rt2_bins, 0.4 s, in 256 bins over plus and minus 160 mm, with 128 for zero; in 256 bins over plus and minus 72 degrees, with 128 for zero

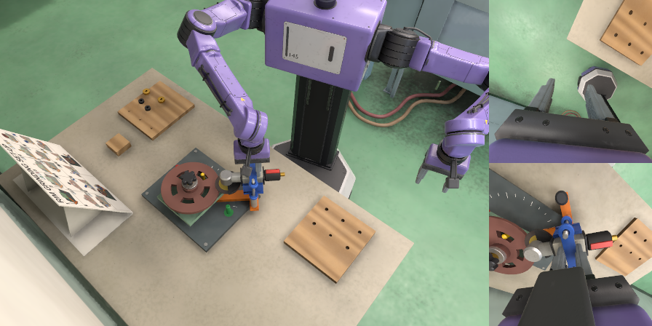R 546 -17 988, 0 0 -100, -46 89 0, 21. L 400 451 1022, 0 0 -100, 1 -100 0, 59. Base. Camera 1121 276 1965, -50 -28 -82, -43 90 -4

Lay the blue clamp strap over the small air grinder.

0 128 127 141 128 128 128 157 128 128 128 128 128 128 94 128 128 128
